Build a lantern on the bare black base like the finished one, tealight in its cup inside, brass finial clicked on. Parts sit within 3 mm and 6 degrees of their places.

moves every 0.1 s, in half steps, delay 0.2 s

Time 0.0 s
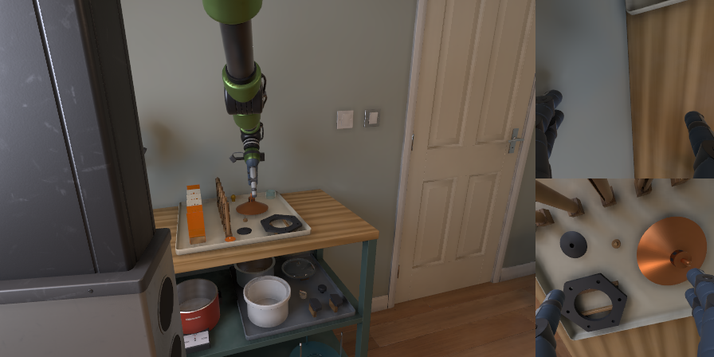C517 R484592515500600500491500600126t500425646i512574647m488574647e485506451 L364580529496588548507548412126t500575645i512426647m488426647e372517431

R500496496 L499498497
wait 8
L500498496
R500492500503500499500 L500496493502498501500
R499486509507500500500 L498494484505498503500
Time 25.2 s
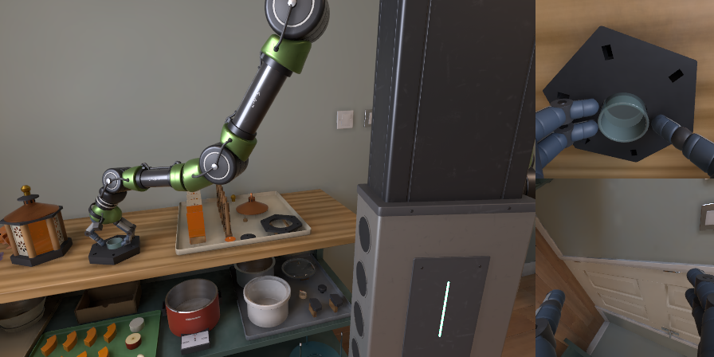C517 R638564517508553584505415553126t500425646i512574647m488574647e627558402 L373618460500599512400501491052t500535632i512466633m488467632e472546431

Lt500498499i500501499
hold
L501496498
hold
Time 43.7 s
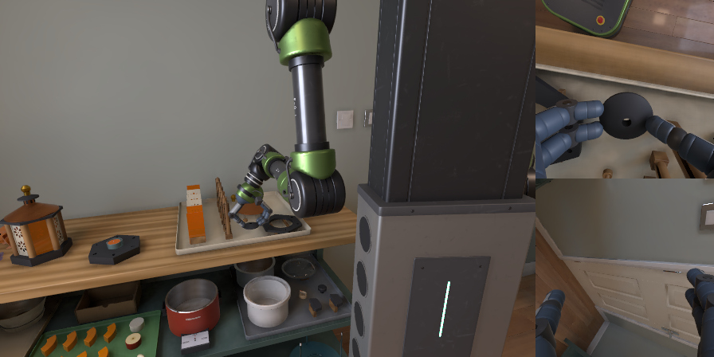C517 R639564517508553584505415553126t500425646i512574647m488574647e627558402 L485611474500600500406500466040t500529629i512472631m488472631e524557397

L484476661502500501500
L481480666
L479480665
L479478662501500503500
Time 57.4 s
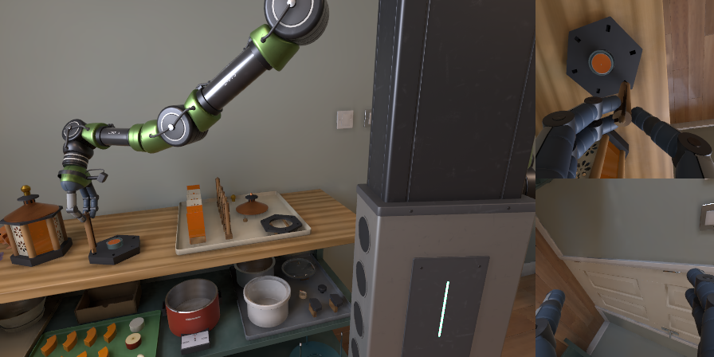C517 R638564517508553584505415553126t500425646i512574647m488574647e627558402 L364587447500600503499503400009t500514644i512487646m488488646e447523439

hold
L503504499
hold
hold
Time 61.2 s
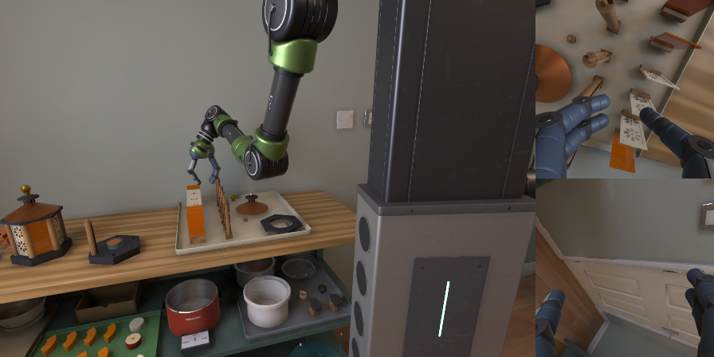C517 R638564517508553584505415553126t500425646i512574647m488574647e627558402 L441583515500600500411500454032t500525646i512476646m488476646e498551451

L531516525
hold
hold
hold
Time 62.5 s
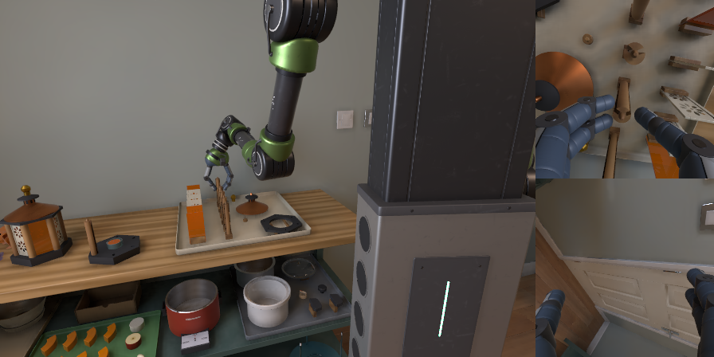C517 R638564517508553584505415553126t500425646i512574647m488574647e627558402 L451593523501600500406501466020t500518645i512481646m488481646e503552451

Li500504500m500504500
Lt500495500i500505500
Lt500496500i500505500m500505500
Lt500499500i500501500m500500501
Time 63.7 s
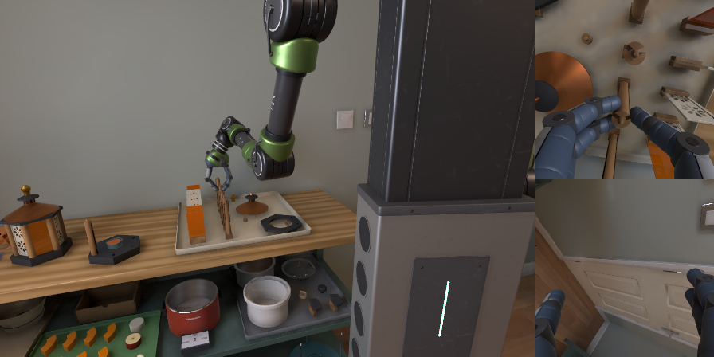C517 R638564517508553584505415553126t500425646i512574647m488574647e627558402 L450593523500600500406501466009t500513645i512487646m488486646e503552451

L501462498
L502478497
hold
hold
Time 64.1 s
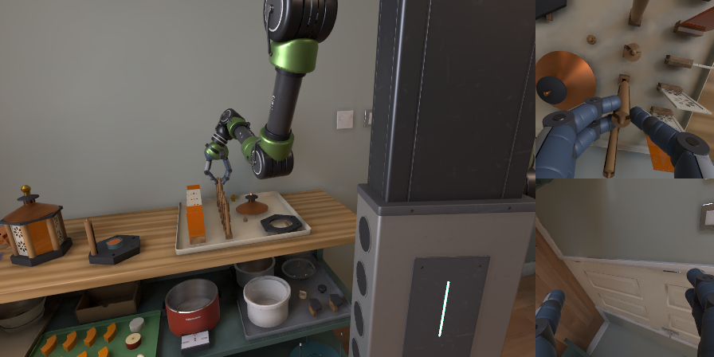C517 R638564517508553584505415553126t500425646i512574647m488574647e627558402 L450586523500600500406500466009t500513645i512487646m488486646e502551453

hold
L498476496
L493452493
L475418484
L451398469500498500500
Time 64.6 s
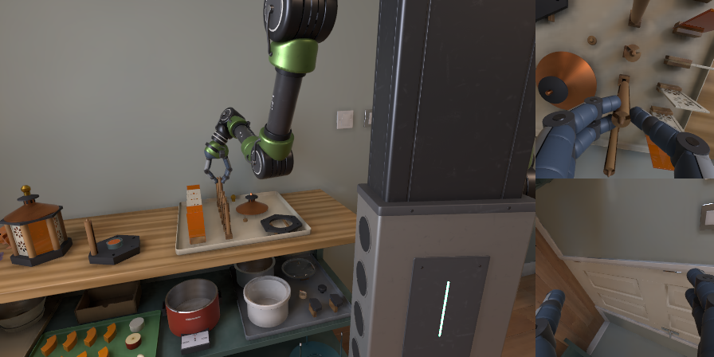C517 R638564517508553584505415553126t500425646i512574647m488574647e627558402 L450585523500600500406501466009t500513645i512487646m488486646e502551453

L416398449500496500500
L386412429
L364440415500494500500
L353462408500494500500
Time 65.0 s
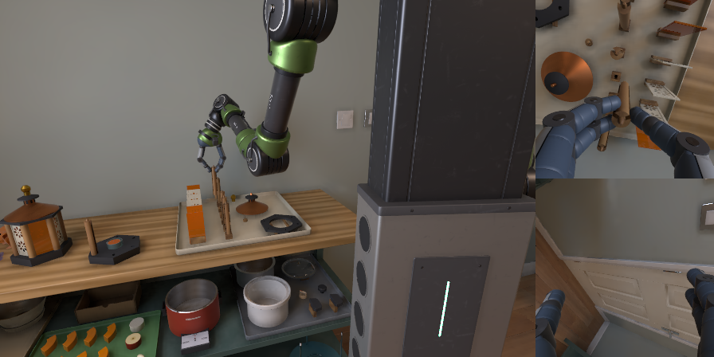C517 R639564517508553584505415553126t500425646i512574647m488574647e627558402 L444571519500600500406501465009t500513645i512487646m488486646e498549455

L348482404500492500500
L346492403500494500500
L346496403502494501500
L346500403502494501500
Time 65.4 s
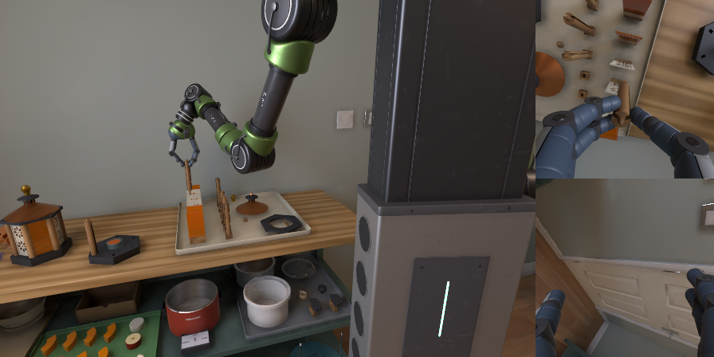C517 R638564517508553584505415553126t500425646i512574647m488574647e627558402 L421563506501600501407501462009t500513645i512487646m488486646e487547454

L346506403502492501500
L348514404500492500500
L353536408
L363558414502494501500
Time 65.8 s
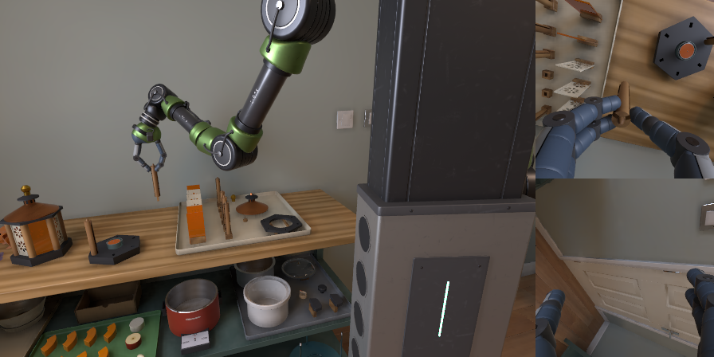C517 R638564517508553584505415553126t500425646i512574647m488574647e627558402 L396564491502600501409502459009t500513645i512487646m488486646e475542450

L388588430
L418604447502496501500
L454600468
L479582484
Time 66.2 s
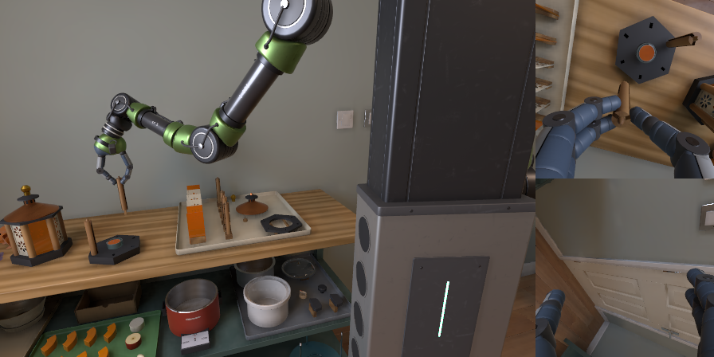C517 R638564517508553584505415553126t500425646i512574647m488574647e627558402 L373572478503600501410503456009t500513645i512487646m488486646e463536446

L494552494
hold
hold
L503500499
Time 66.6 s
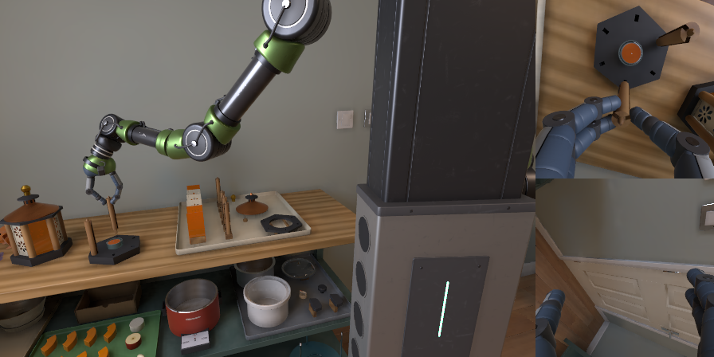C517 R638564517508553584505415553126t500425646i512574647m488574647e627558402 L367586474503600502411503455009t500513645i512487646m488486646e460534445

hold
hold
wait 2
L503496499
hold
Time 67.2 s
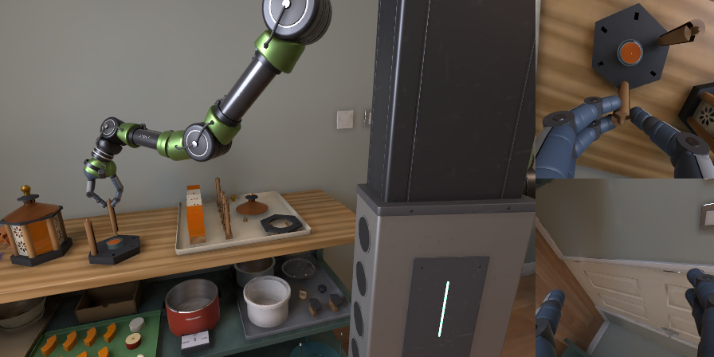C517 R638564517508553584505415553126t500425646i512574647m488574647e627558402 L367587474502600502411503455009t500513645i512487646m488486646e460534445

hold
L503500499
L503506499t500494498m500507497
L503510499
L501512498
L501510498
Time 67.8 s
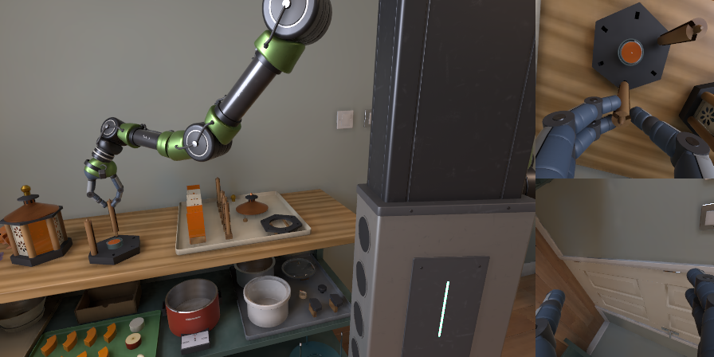C517 R638564517508553584505415553126t500425646i512574647m488574647e627558402 L367588474502600502411503455009t500513645i512487646m488486646e460534445

hold
hold
hold
L504496498
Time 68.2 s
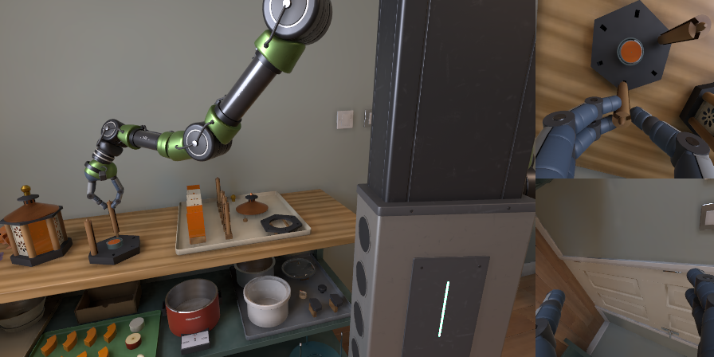C517 R638564517508553584505415553126t500425646i512574647m488574647e627558402 L367589474502600502411503455009t500513645i512488646m488487645e460534445

L504488498
L504486498
hold
hold
hold
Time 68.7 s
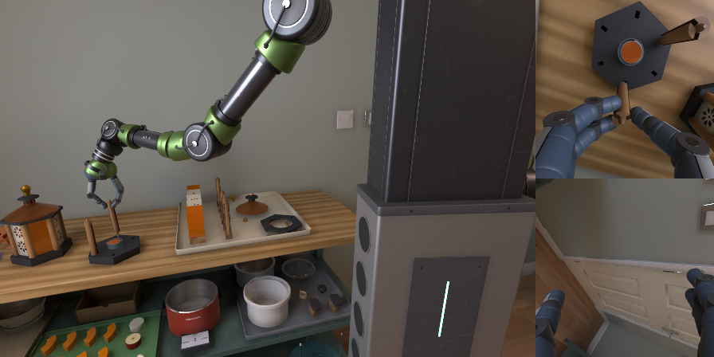C517 R638564517508553584505415553126t500425646i512574647m488574647e627558402 L367588474502600502411503455009t500513645i512488646m488487645e460534445

hold
L501498498
L499498497
L497500493
L495500492
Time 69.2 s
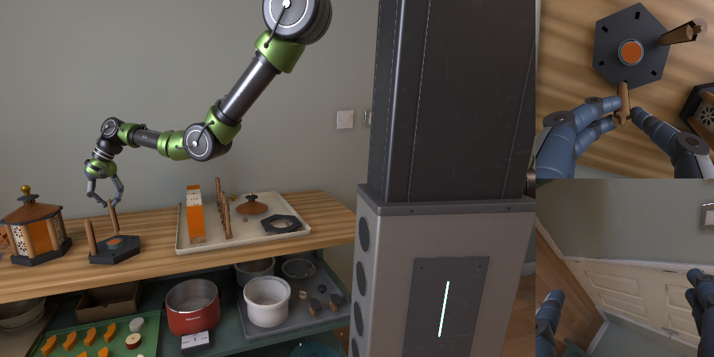C517 R638564517508553584505415553126t500425646i512574647m488574647e627558402 L367587474502600502411503455009t500513645i512488646m488487645e460534445

L497502493
L500504496
L502510497
L502510497
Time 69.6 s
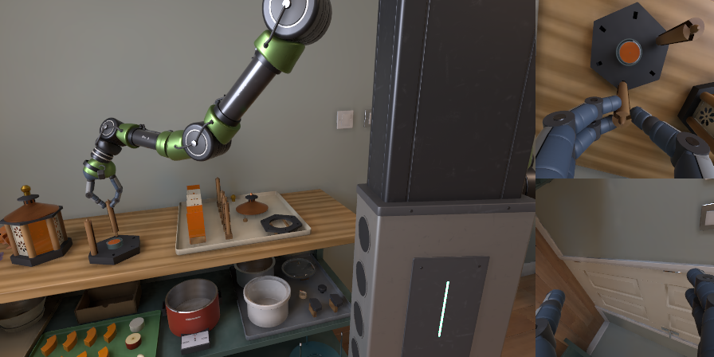C517 R638564517508553584505415553126t500425646i512574647m488574647e627558402 L366588474502600502411503455009t500513645i512488646m488487645e460534445

L502508497
hold
hold
hold
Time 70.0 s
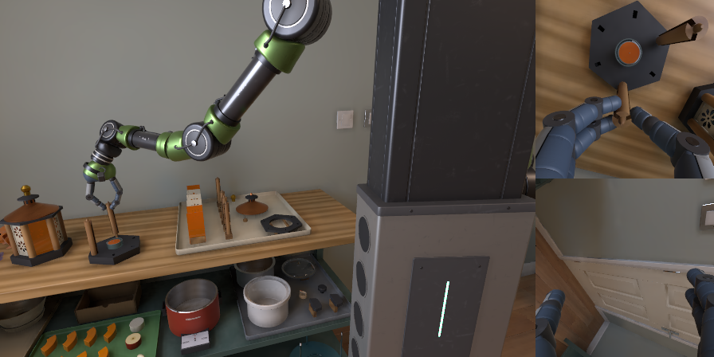C517 R638564517508553584505415553126t500425646i512574647m488574647e627558402 L366590473502600502411503455009t500513645i512488646m488487645e460534445

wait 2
L504504500499500502500
L506510502498502503500t500495498i500503499m500504499
L509516504497502505500t500498500i500501500m500501500
L509516504496504507500t500501500i500499500m500499500
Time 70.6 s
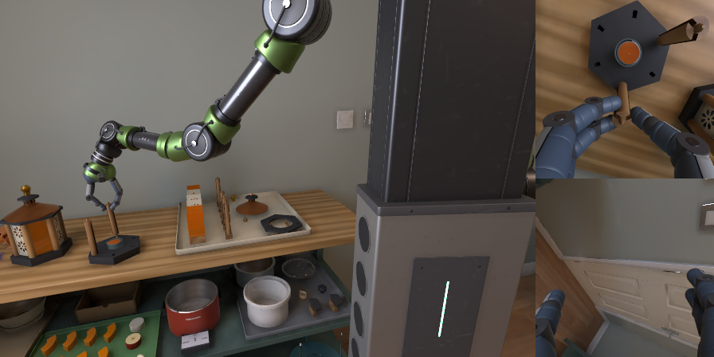C517 R638564517508553584505415553126t500425646i512574647m488574647e627558402 L366590473502600501411502455009t500513645i512488646m488487645e460534445

Lt500502500i500498500m500498500
L504506500t500503500i500497500m500497500
Lt500504500i500496500m500496500
Lt500508500i500493500m500493500
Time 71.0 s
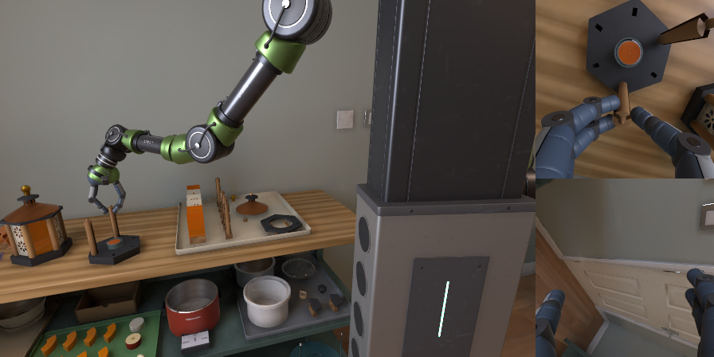C517 R638564517508553584505415553126t500425646i512574647m488574647e627558402 L367593474499600499410499457013t500515645i512486646m488484646e462536445

Lm500495500
Li500495500
hold
hold
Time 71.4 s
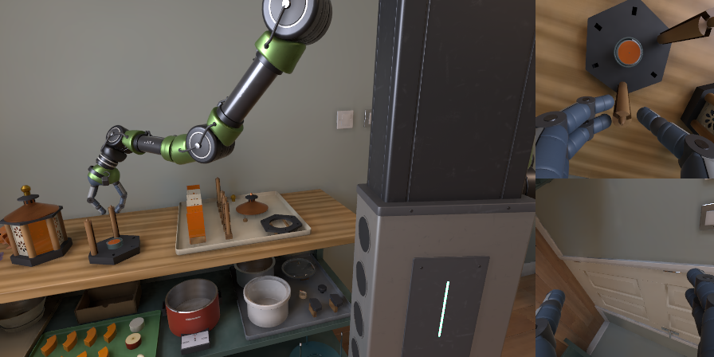C517 R638564517508553584505415553126t500425646i512574647m488574647e627558402 L367593474499600499410499457026t500522645i512479646m488478646e462536445

L502498497
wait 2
L502478497
L506458502t500502500i500499500m500498500
L523432520500502500500
L547420545500506500500
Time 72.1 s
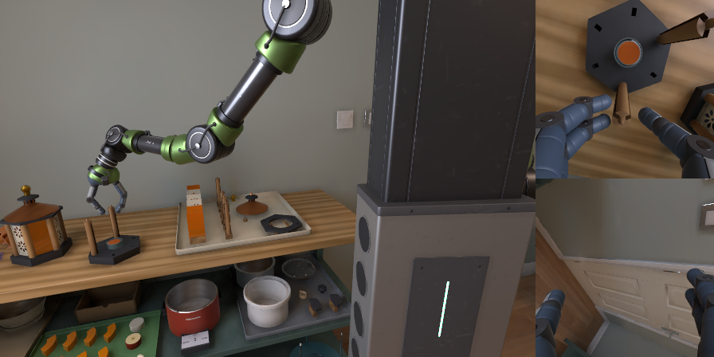C517 R638564517508553584505415553126t500425646i512574647m488574647e627558402 L367592474499600499410499457029t500524645i512477646m488478646e462536445

L578428579500510500500
L602446604501514498500i500499500
L617470621499516497500
L625482628499518497500
